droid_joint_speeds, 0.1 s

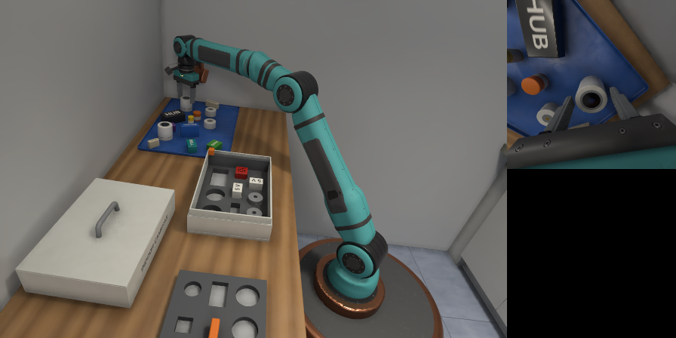R joints 25 36 57 0 87 85, 911 -397 880, 0 0 -100, 94 -34 0, 66. Base. Camera 322 850 1442, 16 -82 -55, -96 -26 12

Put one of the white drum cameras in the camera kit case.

[0.01, -0.05, 0.09, 0.01, -0.11, -0.01, 0.55, 0.000, 0.000, 0.00]
